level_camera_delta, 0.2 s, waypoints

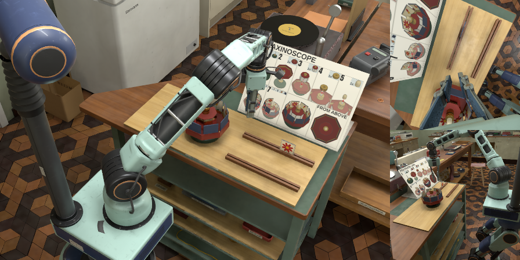R 196 1021 1147, 0 100 0, 5 0 -100, 22. Base. Camera 1996, 0 70 71, 100 0 0

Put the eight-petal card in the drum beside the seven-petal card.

R545521480500522499500 B500500500
